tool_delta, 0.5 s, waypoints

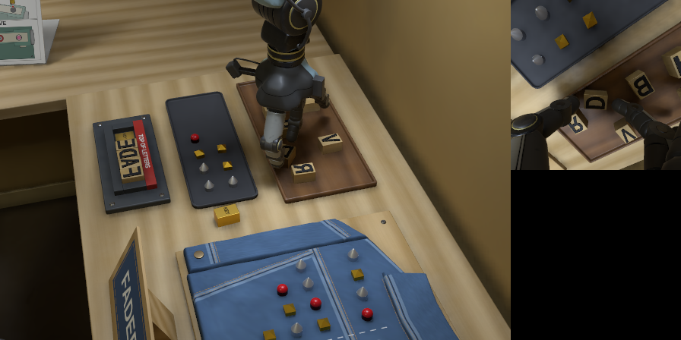R 32 854 1058, -1 100 0, 38 0 92, 48, tips 0 -37 176, 30 124 157, 0 35 178, -30 125 157. Camera 873, -2 65 76, 100 2 0

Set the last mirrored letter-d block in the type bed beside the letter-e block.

R501500509500500500495t500504500i500500500m500497500r500500501
